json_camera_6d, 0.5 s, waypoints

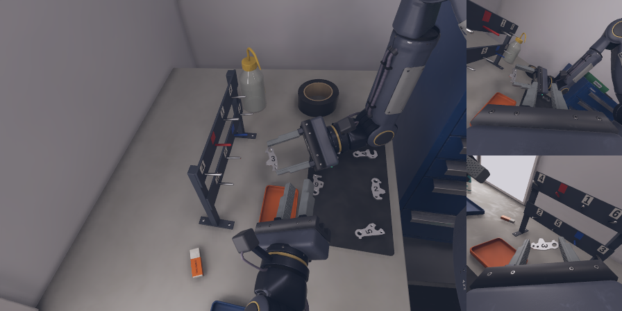R 99 4 659, -95 30 11, -28 -94 18, 58. L 115 60 511, 28 -74 61, 73 -25 -64, 26. Camera 631, -15 -61 -78
{"right": {"position": [0.099, 0.004, 0.659], "rotation": [-0.155, -0.139, -0.978, -0.281, -0.943, 0.179], "gripper": 0.058}, "left": {"position": [0.115, 0.060, 0.511], "rotation": [-0.620, -0.628, -0.471, 0.732, -0.245, -0.636], "gripper": 0.026}}

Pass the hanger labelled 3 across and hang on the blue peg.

{"right": {"position": [0.115, 0.004, 0.627], "rotation": [0.107, 0.008, -0.994, -0.483, -0.873, -0.059], "gripper": 0.052}, "left": {"position": [0.120, 0.060, 0.535], "rotation": [-0.620, -0.628, -0.470, 0.731, -0.246, -0.636], "gripper": 0.026}}
